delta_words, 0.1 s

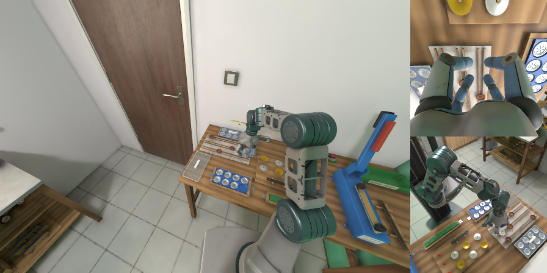R 242 648 532, 0 100 -1, -92 -1 -40, 40, tips 0 -30 158, 30 0 157, 0 30 158, -30 0 157. Base. Camera 717, 0 70 72, 100 0 0

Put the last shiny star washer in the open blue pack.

R right 5 down 9 away 36 tipaway 1 close 1t500500500i500500501m500501500r500500500 B500500500
